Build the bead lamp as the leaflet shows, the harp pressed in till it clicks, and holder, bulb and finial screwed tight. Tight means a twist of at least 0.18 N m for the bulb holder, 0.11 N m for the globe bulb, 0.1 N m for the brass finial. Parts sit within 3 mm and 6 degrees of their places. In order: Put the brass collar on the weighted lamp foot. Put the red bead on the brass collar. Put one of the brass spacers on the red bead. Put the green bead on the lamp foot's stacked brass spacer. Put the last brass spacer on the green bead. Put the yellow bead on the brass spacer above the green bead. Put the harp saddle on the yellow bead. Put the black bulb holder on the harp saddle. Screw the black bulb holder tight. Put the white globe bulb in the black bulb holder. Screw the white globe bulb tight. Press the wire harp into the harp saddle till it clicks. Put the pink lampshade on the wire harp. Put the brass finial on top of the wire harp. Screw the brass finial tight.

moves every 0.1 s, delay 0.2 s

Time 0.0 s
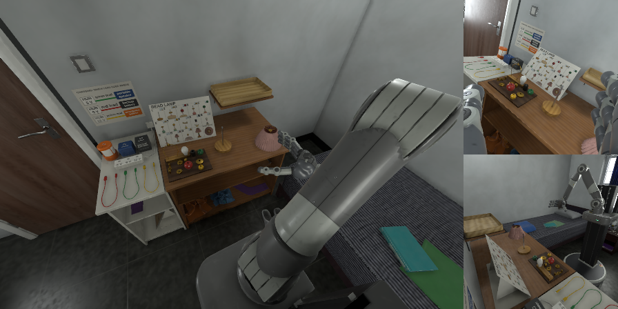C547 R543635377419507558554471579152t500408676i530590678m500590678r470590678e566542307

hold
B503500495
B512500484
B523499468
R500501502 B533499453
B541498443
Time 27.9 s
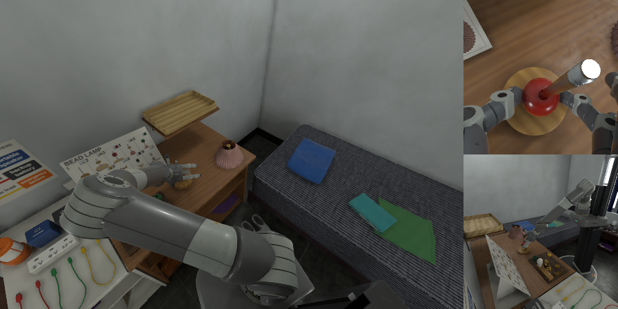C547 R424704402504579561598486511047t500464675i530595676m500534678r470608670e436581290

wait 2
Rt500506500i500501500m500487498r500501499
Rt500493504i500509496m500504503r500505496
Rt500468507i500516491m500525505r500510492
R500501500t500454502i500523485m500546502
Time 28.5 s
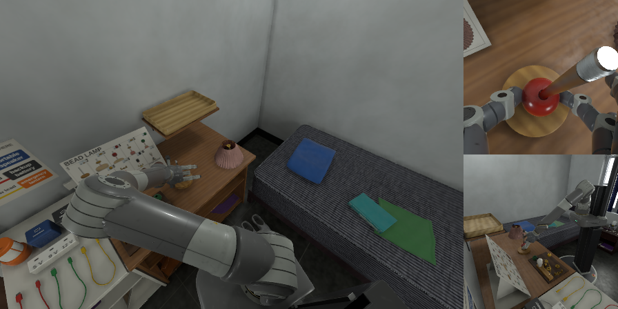C547 R424706402504579561598486511047t500463676i530595676m500534678r470608670e435582291

Rt500456497i500517489m500550496r500518486
Rt500471495i500511492
Ri500507494m500515496
Rt500492497i500505496r500505496
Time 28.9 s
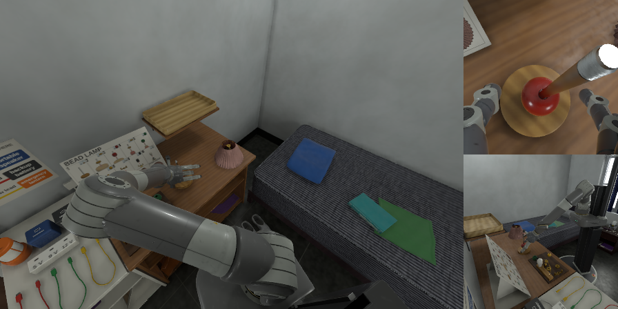C547 R424706402504579561598486511128t500424681i530617663m500575682r470614666e435582291

Rt500495498
R500493500t500506498m500491500
R500482500t500510499m500488500
R500472499t500510499m500489499e510479495
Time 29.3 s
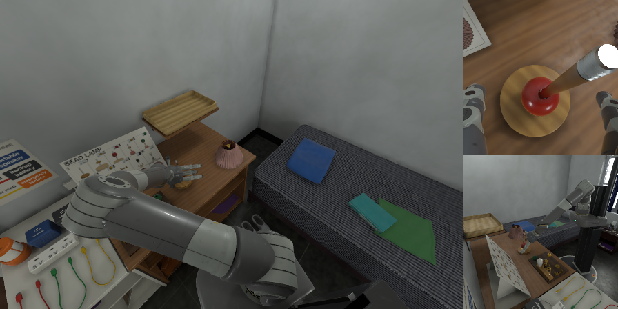C547 R424706402504579561598486511152t500409677i530625657m500590678r470624658e435582291

R500467498t500509499m500490499
R497473492499497500500t500508500m500489500
R492486482497493500500t500507500m500488500
R488498471496490500500t500507500m500488500
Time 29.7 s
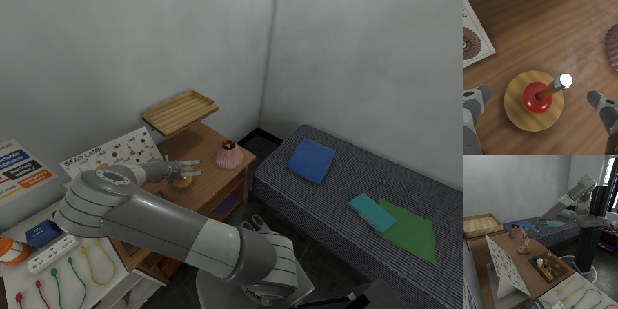C547 R424695401504579561598487511132t500420676i530625657m500576678r470624657e439574288

R484505462496486500500t500507499m500488500
R481508456495484500500t500507499m500488500
R480509455494483500500t500508499m500488500
R481509455494483500500t500509500m500488498
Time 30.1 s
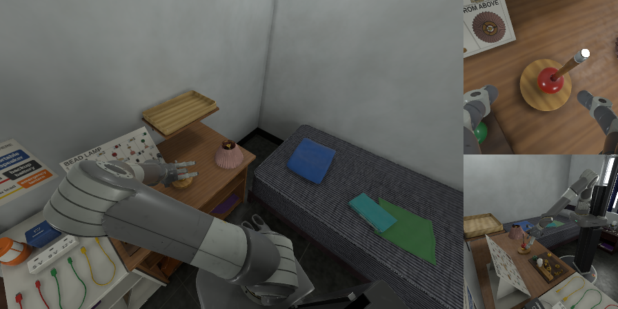C547 R418693389495582557595487527108t500429676i530625657m500561678r470625657e445564286

R481509455494483499500t500509500m500488492
R481509455494483499500t500510500m500488487
R480509456494483499500t500510500m500488485
R481509456494483498500t500510500m500496492
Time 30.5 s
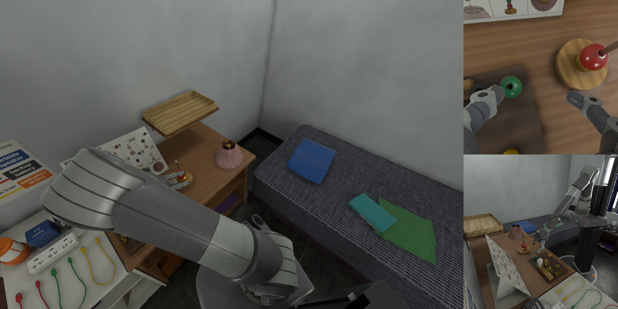C547 R409697369482586547585490552083t500438676i530625657m500545675r470625657e451557286

R480508456494482498500t500511496m500497495
R480508456495482498500t500512490m500497498
R480509456495483497500t500512485
R480509456495484497500t500512486
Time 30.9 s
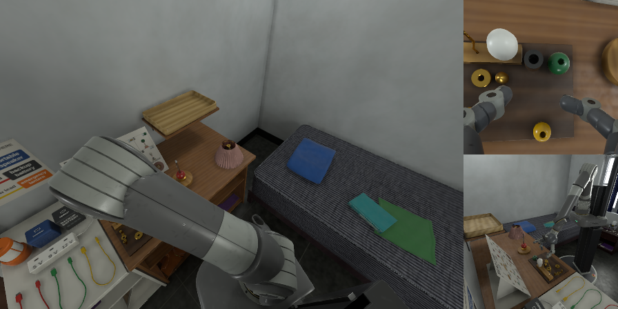C547 R400701349474590534568492573061t500450675i530625657m500535662r470625657e454554288

R481508458495484497500t500509496i500498502m500492497r500498502
R484507464495486497500t500496504i500500499m500499500r500500499
R488506473496489498500t500498500m500501501
R492504483498493499500t500500496i500501499r500501499
